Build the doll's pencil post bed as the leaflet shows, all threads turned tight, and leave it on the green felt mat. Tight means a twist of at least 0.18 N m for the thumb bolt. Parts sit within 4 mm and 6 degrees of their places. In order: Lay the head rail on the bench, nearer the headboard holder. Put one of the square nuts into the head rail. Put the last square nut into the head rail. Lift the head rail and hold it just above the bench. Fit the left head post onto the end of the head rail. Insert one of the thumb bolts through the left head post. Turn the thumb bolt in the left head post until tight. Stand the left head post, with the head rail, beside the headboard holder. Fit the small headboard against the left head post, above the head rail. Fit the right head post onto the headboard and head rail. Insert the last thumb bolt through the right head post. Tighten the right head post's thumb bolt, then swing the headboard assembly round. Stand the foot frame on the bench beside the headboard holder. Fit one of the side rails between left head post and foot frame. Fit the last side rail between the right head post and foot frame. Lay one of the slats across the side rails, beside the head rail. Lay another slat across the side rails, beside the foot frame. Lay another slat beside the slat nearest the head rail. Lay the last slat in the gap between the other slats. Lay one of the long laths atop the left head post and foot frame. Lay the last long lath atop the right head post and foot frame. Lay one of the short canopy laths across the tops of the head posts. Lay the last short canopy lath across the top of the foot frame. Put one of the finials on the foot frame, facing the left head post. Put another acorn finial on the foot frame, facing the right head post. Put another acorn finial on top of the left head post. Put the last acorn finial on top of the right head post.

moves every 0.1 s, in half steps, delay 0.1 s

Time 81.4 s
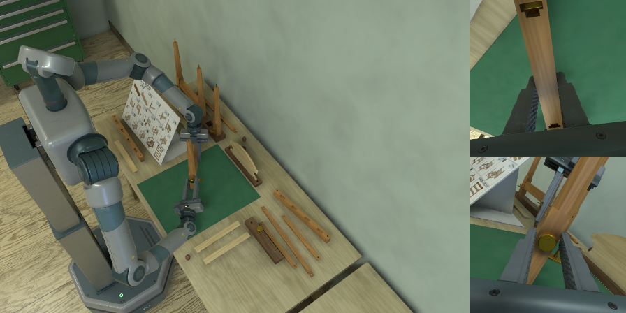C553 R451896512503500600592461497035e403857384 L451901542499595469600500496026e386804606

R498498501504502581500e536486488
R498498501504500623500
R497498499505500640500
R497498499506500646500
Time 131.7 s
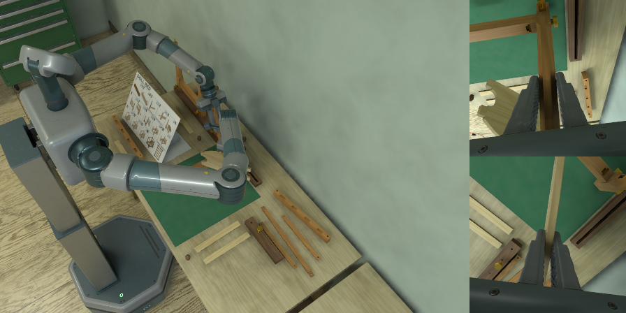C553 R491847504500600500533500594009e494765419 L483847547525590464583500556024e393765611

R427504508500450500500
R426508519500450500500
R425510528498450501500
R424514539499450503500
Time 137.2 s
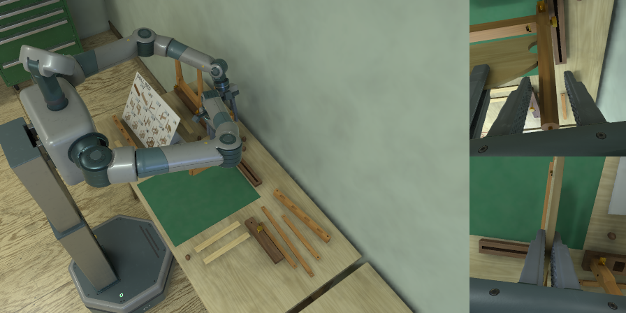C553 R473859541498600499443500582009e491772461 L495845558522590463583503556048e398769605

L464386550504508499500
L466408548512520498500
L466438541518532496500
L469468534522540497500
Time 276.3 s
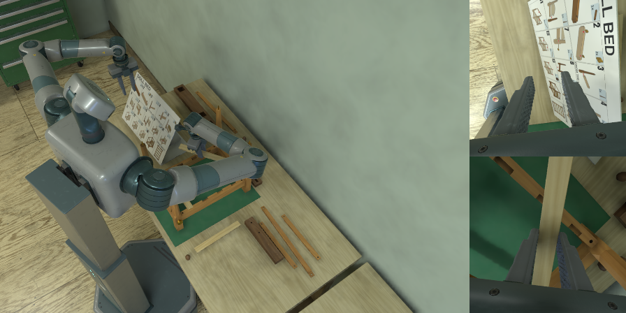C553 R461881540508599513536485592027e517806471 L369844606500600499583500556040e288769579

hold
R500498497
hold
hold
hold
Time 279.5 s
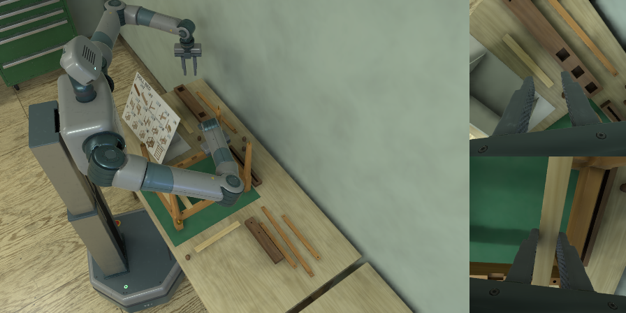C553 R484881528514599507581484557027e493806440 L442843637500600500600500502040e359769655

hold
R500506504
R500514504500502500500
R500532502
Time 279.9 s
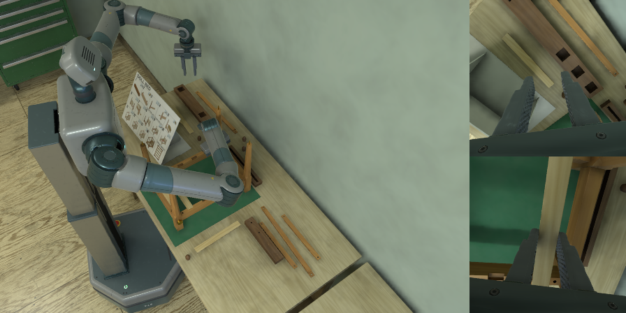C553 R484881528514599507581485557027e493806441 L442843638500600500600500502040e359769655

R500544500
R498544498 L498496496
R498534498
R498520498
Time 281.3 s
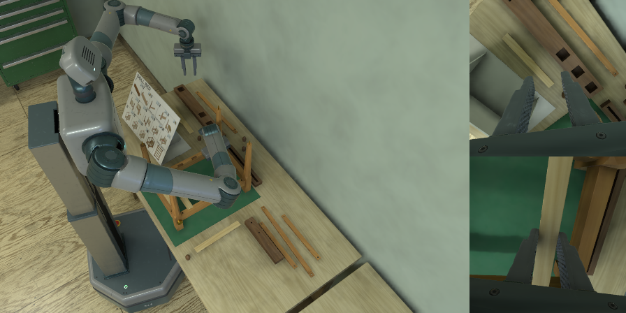C553 R484891529514599507581485556027e490811441 L442843637500600500600500502040e359769655

R496502500
R494500501
R494500501
R496502500502500502500
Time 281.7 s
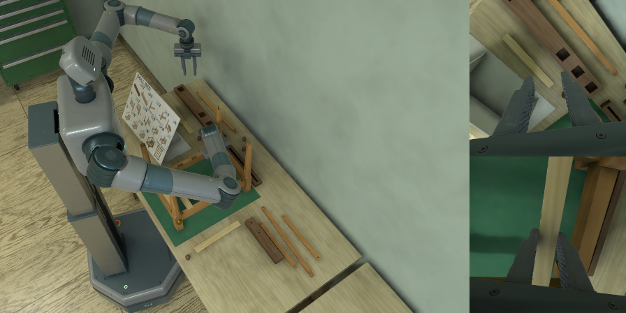C553 R484892529515599507581484556027e490812442 L442843637500600500600500502040e359769655

R498504498504500502500
hold
R496502496504500502500
hold
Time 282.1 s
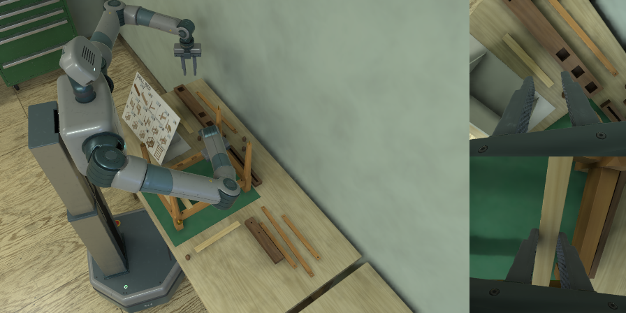C553 R484893529514599508581484556027e490812441 L442843637500600500600500502040e359769655

R494500495500498502500
R496500496493498509500
R498502496488500517500
R500504498488500519500
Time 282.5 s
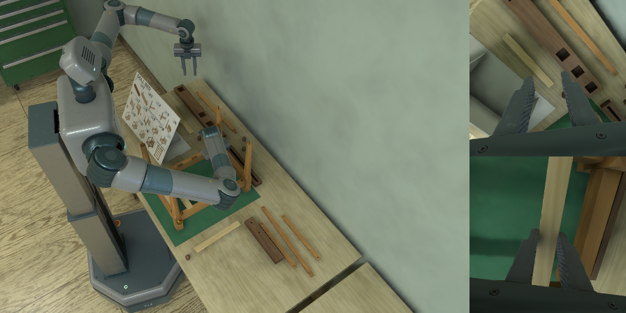C553 R483893529511599507581487557027e490812441 L442843637500600500600500502040e359769655

R500504498490500515500
R500504498493500511500
R500504498495500508500
R498502498
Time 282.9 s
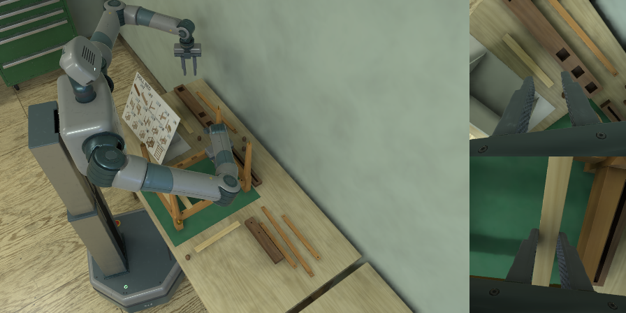C553 R483894529502600501582498557027e490811444 L442843637500600500600500502040e359769655

hold
hold
R498500498500500500513
hold
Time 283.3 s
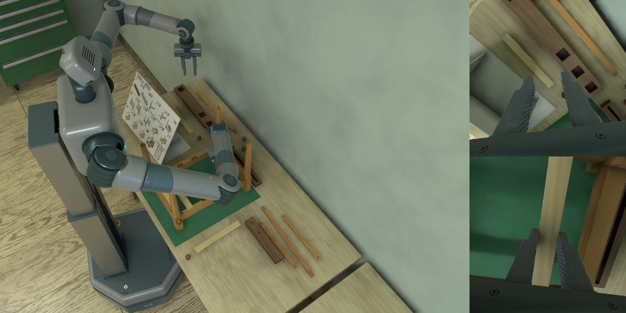C553 R483895529500600501582499557029e490811445 L442843637500600500600500502040e359769655

hold
R498498498
R498496498
R498486498
R498472496500502500506
R502452484500508500500
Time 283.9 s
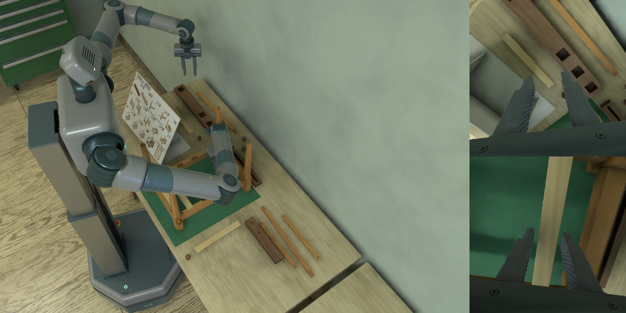C553 R483894529500600500582500557040e490811445 L442843637500600500600500502040e359769655

R503442468500516500500
R506452444500528500500
R508472426500538500500
R507492412500544502500
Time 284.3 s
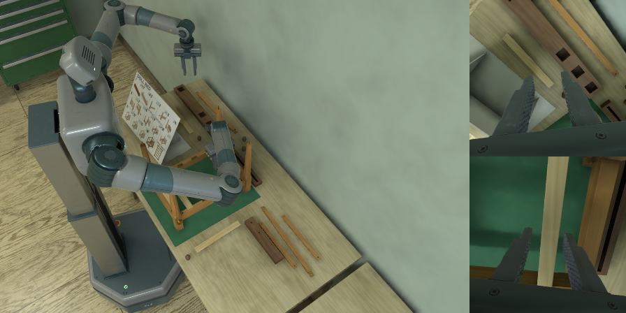C553 R484887525501600501586499551046e492808441 L442843637500600500600500502040e359769655

R508498410500548502500
R506502410500548500500
R504502410500548500500
R502502410500548500500
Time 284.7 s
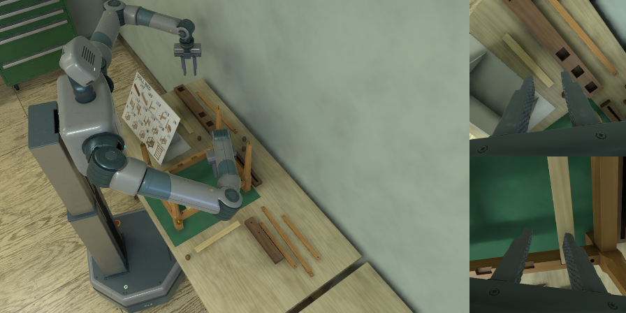C553 R485886511500600501596500527046e491809426 L442843637500600500600500502040e359769655

R504500410500548500500
R502500410498548500500
R500502409498548500500
R500502411500548500500
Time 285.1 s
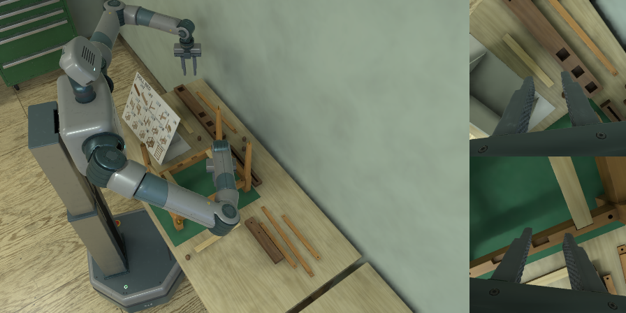C553 R486886497500600501600500500046e488810412 L442843637500600500600500502040e359769655

R498506411500548500500
R498512411500548500500
R496520411500548500500
R494530411500548500500
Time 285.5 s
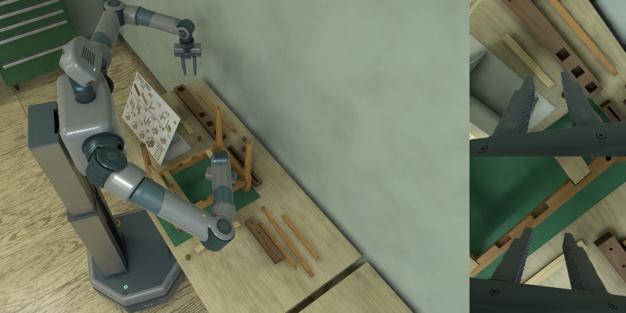C553 R486887483500600500596500473046e484810398 L442843637500600500600500502040e359769655

R494540411500548500500
R493550413500548500500
R489560412500548500500
R489570412500548500500e452510439
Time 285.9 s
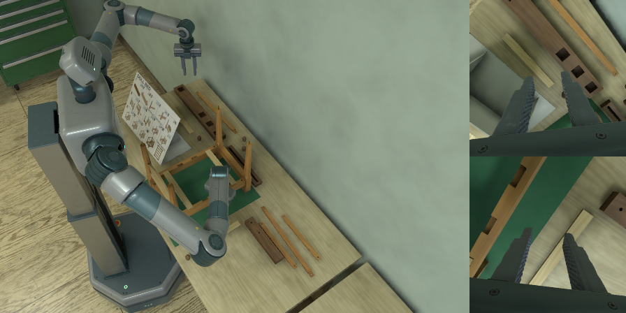C553 R485893469500600500585500448046e477812385 L442843637500600500600500502040e359769655

R489574416500546500500
R490570426500540500500
R491562437500534500500
R493548453500526500500
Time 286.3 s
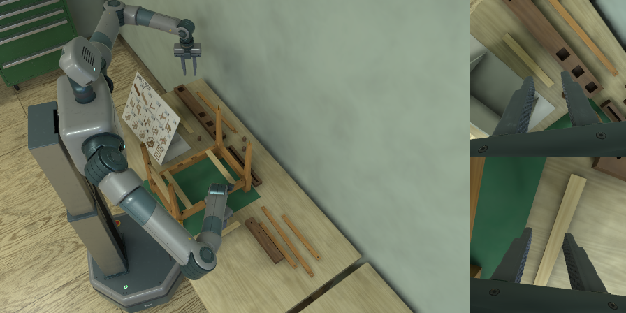C553 R484905456500600500569500428046e469814375 L442843637500600500600500502040e359769655

R494536465500518500500
R496522479
hold
hold
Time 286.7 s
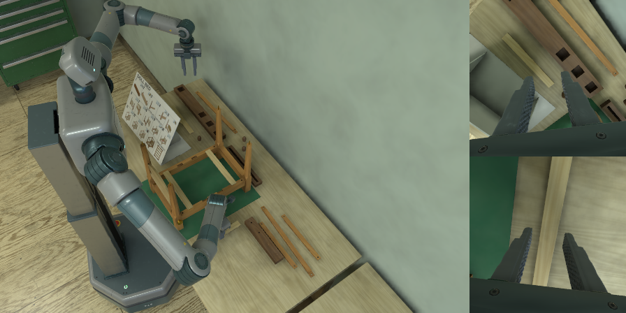C553 R483912449500600500560500420046e465815371 L442843637500600500600500502040e359769655

hold
hold
R496506498500502500500
R496514498
R496528500
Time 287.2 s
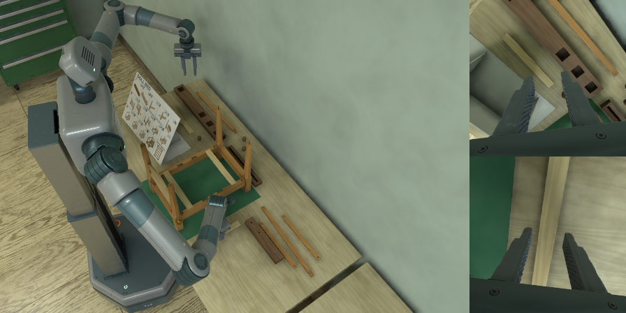C553 R483913449500600500559500419046e464815371 L442843637500600500600500502040e359769655

R498536500
R498536500
R498528498
hold
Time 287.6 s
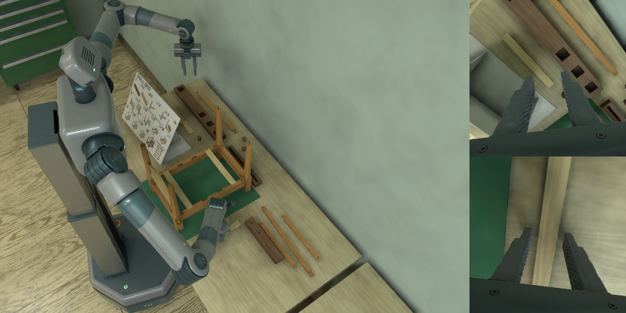C553 R483918449500600500559500419046e463818372 L442843637500600500600500502040e359769655

hold
hold
R500500498500500500460
R500500498500500500460
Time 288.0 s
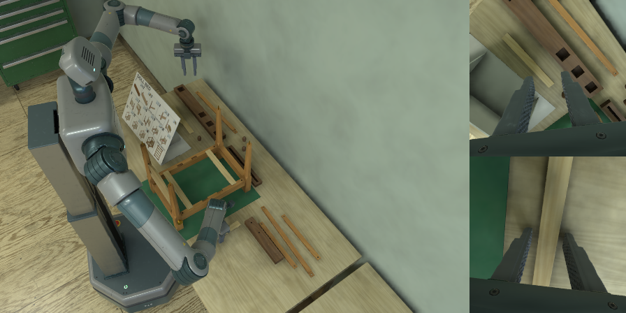C553 R482920449500600500559500419046e463819373 L442843637500600500600500502040e359769655

R500500500500500500460
R498498500500500500490
R498498500500500500490
R498498498500500500490
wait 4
R498486500 L494512497500496500506
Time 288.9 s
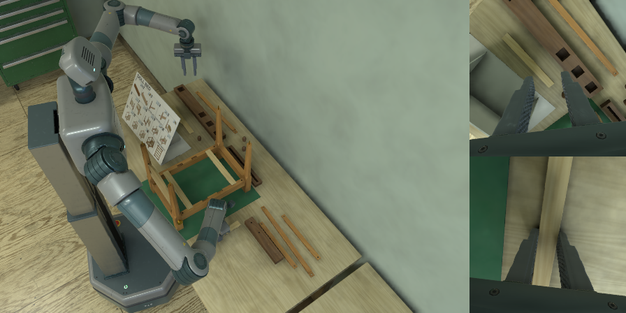C553 R482920449500600500559500419027e463819373 L442843637500600500600500502040e359769655

R498470500 L490528495500492502500
R498440504500496500500 L483560490500486502500
R495412508500490500500 L477588487500480504500
R490388515500480502500e527452493 L469614485498474504500
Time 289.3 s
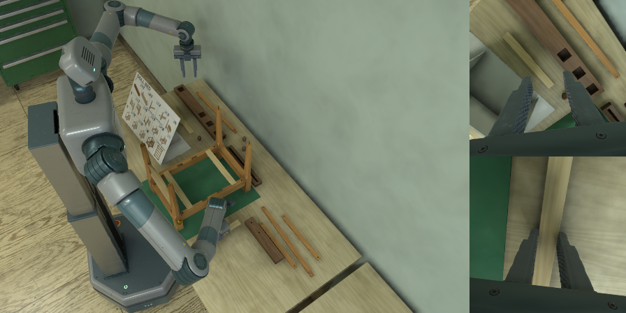C553 R482916449500600500559500419027e464817372 L441847637499600500600501506046e359770655

R483376524500472504500e534450500 L468628482498470504500
R474384535499464506500e539458514 L464636482498466504500
R469400545499458506500e541472529 L464640482499466506500
R468422551499454506500 L464640482499466506500
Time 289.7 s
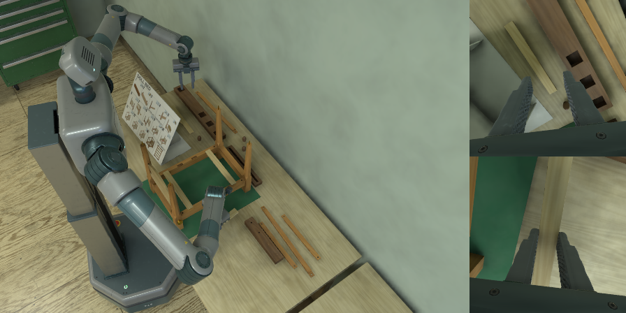C553 R480898452499600500569501428027e468810371 L436867634497600499598503521046e359775655

R466442557499452506500 L464638482499466506500
R466458557499452506500 L464638482498466504500
R464468558499452506500 L464634482498468504500
R464476558499452506500 L468622482498472504500e526552487
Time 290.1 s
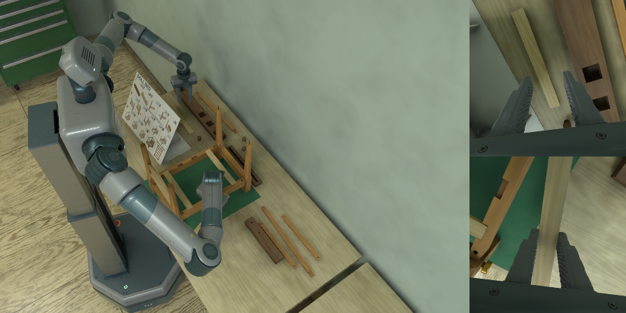C553 R475887461496600499586503448027e474808378 L431890632493600497591507540046e362784653

R463482560499452506500 L471604485500476504500e528546487
R463484560501452506500 L481576488500482502500
R463488560501452506500 L485552492500486500500
R463488560501452506500 L492526495500492500500
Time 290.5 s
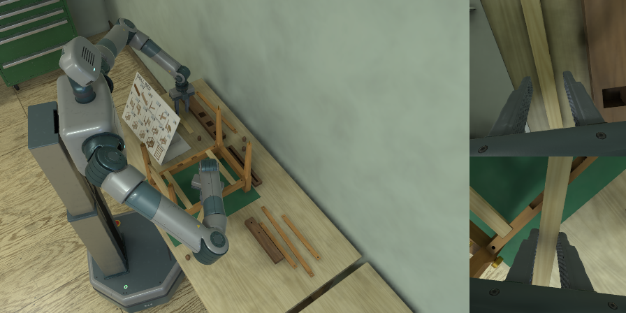C553 R470883471493600497596506473027e480810389 L426909629492599495584510553046e365791651

R463488562501452506500
R463490562499452506500
R463490562499452506500
R463492564499452506500
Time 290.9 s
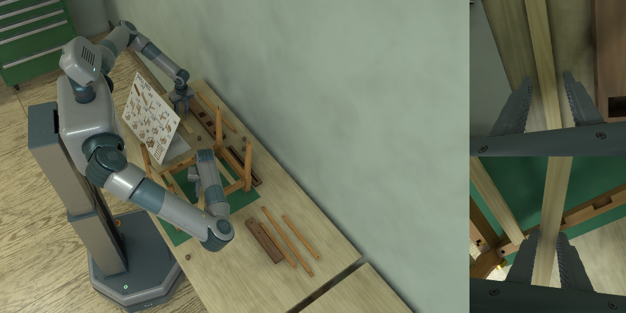C553 R464882482491599495600509501027e485811401 L425912629492599494583510556046e366793651

R463492564501452506500
R463494564501452506500e520498593
R461496566501452506500
R461502566502454504500
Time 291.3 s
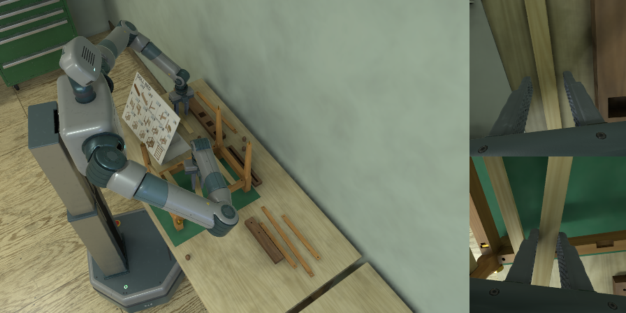C553 R458881492489599492595512527027e488812416 L425912629492599494583510556046e366793651

R463510564502456504500
R470528551502466504500
R478544536500474504500
R488548519
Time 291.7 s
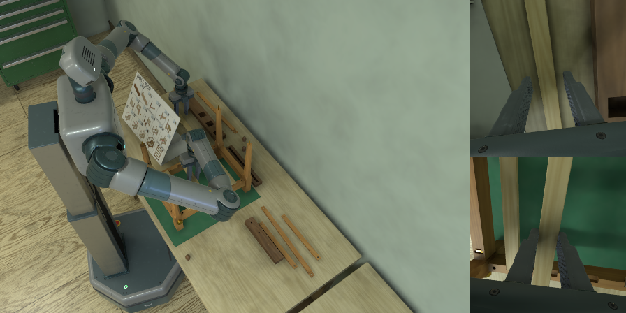C553 R452882503489599489585515550027e489813431 L425912629492599494583510556046e366793651

R493540507
R498524500
hold
L498498498
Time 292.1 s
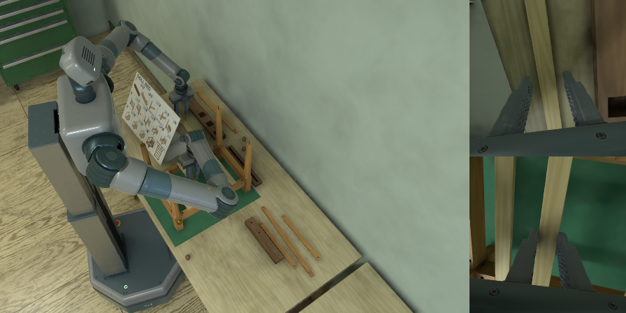C553 R451889506488599488582516555027e488817434 L425912629492599494583510556046e366793651

hold
hold
R498502498
R498506498
R498510498
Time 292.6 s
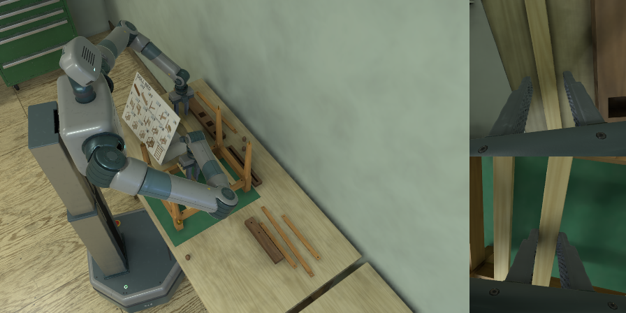C553 R451890506489599488582516555027e487817434 L425912629492599494583510556046e366793651

R498510498
R498508498500498500500
R498504500
R496500500
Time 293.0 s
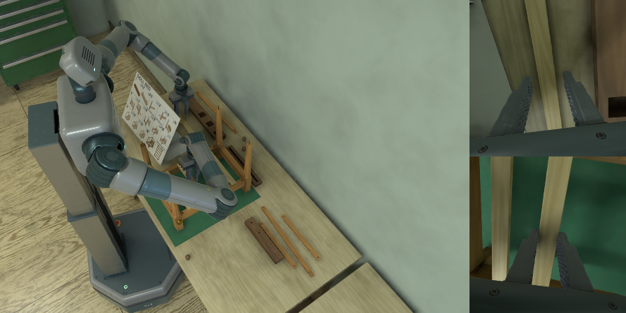C553 R451892506489599488582516555027e487818434 L425912629492599494583510556046e366793651

R496500502502500500500
R496502500504500500500
R498504500506500503500
R500504498
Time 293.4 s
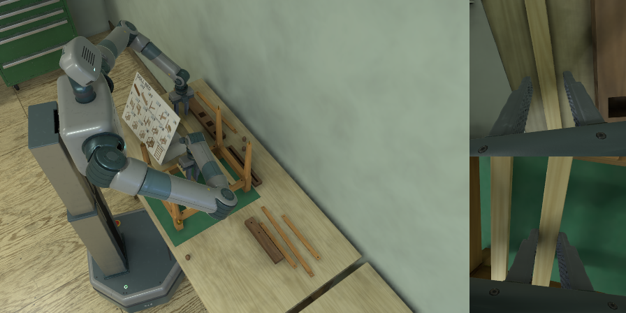C553 R450892506488599489581516556027e487818434 L425912629492599494583510556046e366793651

R502502500
hold
R502500500
R502502498507500491500
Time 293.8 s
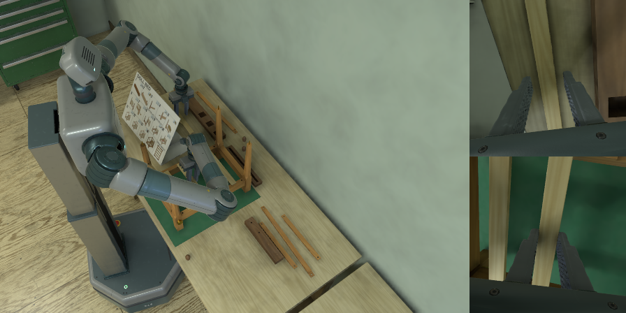C553 R451893507487599491581516556027e487818433 L425912629492599494583510556046e366793651

R500504498512500481500
R500504498514500479500
R498504498512500485500
R498504498507500491500
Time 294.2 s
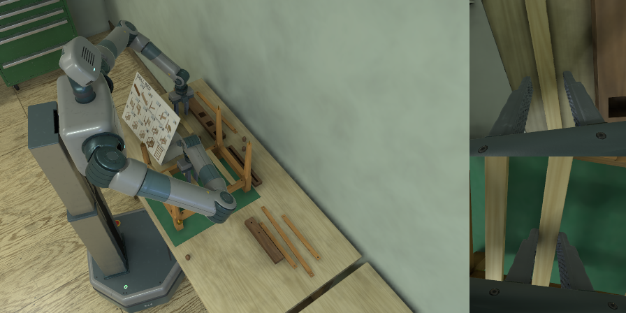C553 R451893507496600496582505557027e486819431 L425912629492599494583510556046e366793651

R498504496505500492500
hold
hold
R498500498
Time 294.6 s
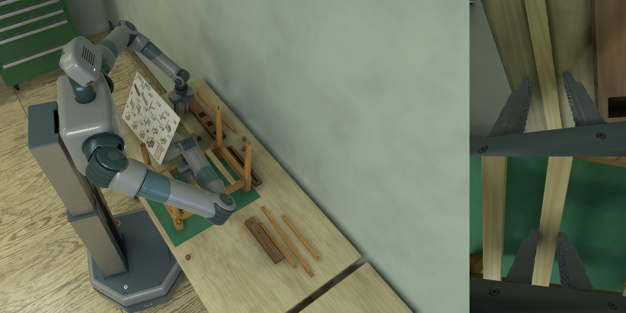C553 R451894506500600499582501557027e485820430 L425912629492599494583510556046e366793651

R498500498502500500500
hold
hold
hold
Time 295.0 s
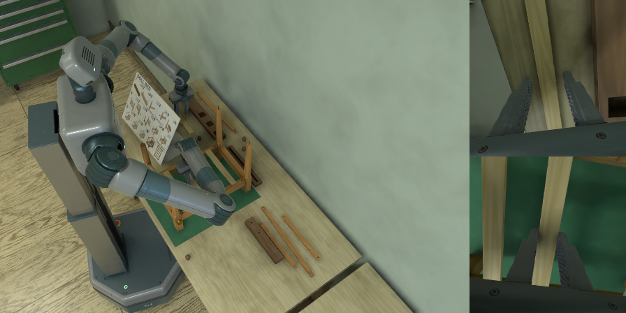C553 R451895506500600500582500557027e485820429 L425912629492599494583510556046e366793651

R498498498500500500513 L498504496
R498496498 L496514496
R498488498 L495526493
R500478498 L495536493
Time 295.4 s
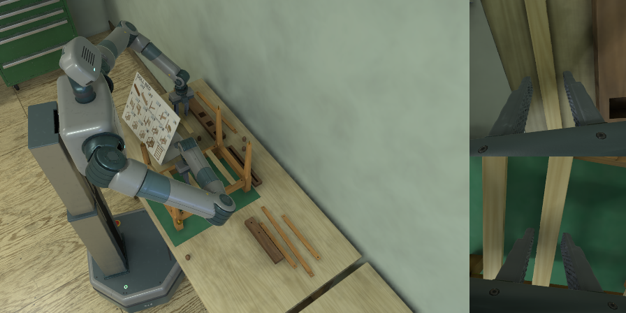C553 R451894506500600500582501557040e485820429 L425914629492599494583510556046e366794651

R500462498 L495534493
R498452498 L496526496
R498454498
R498464498 L498504498
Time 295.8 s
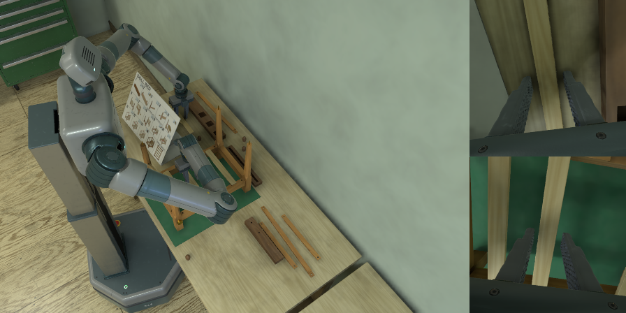C553 R451889506500600500582500557040e487818430 L425919628492599494582510556046e367797650

R498478498
hold
hold
L498498498500500500460
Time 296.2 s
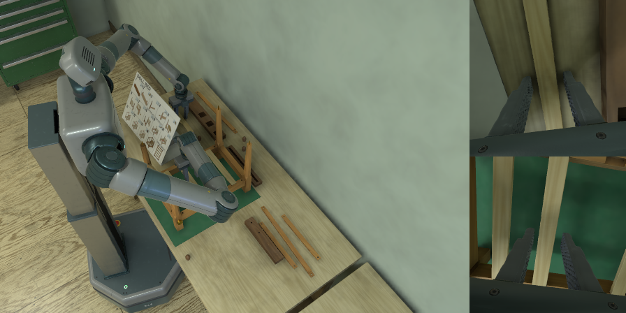C553 R451885506500600500582500557040e488816430 L425919628492600494583510556046e368797649

R498498498 L498498498500500500460
L498498498500500500471
hold
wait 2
R509500491500508500503 L498486498
